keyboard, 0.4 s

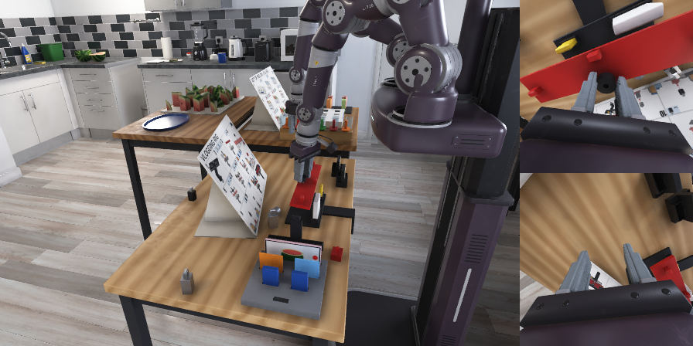R 138 427 1257, 0 100 -1, 77 0 -63, 52. L 122 479 972, -6 99 11, -74 3 -67, 31. Base. Camera 607, -2 43 90, 100 3 0

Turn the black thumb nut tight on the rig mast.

R> a1 L> d1 e48 x5
